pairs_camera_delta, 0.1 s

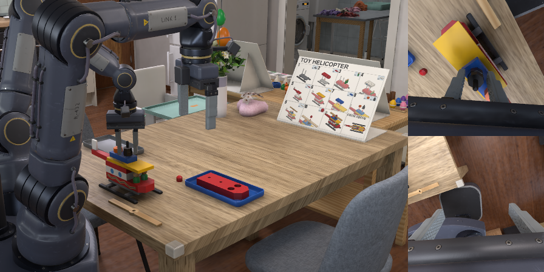R -16 -43 1173, 0 95 32, 50 28 -82, 110. L -231 42 1624, 0 95 32, -100 2 -5, 36. Base. Camera 693, 0 -95 -32

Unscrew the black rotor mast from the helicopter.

R: position x=+0 y=+0 z=+0 | L: position x=+1 y=+0 z=+1 rotation rx=+0.5 ry=+28.4 rz=+9.7 | base forward=+0 left=+0 turn_left=+0.0
